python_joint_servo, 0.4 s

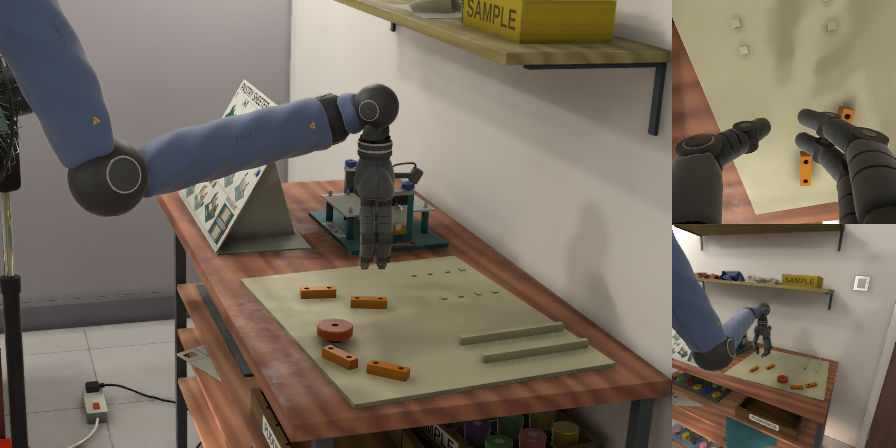R joints 8 21 17 87 62 -110 62, 597 -681 835, 2 0 -100, -80 -60 -2, 29, tips 0 -27 177, 15 25 178, -15 25 178. Torso joints 930. Base. Camera -1007 -1558 1464, 82 49 -30, 52 -85 4
arm.servo_j([0.135, 0.372, 0.303, 1.517, 1.088, -1.921, 1.080])
arm.gripper.move(0.029)
arm.move_thumb(0.000, -0.027, 0.177)
arm.move_index(0.015, 0.025, 0.178)
arm.move_middle(-0.015, 0.025, 0.178)
torso.move(0.930)
base.move(0.000, 0.000, 0.000)

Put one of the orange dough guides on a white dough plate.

arm.servo_j([0.065, 0.376, 0.370, 1.554, 1.095, -1.925, 1.065])
arm.move_thumb(0.000, -0.027, 0.176)
